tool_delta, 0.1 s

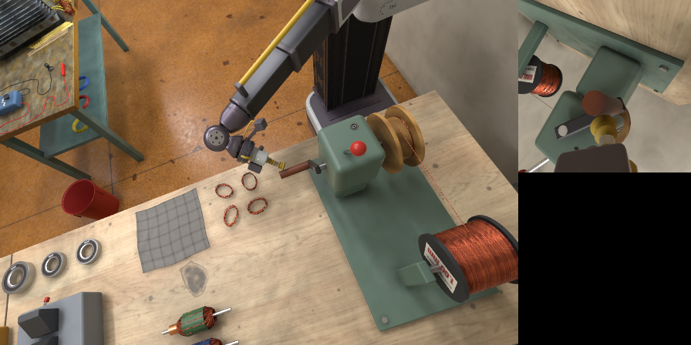R -80 684 317, 84 44 -31, -7 67 74, 40. Camera 793, -20 89 40, 98 21 0

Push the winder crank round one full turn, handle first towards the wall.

R524495524500500501500
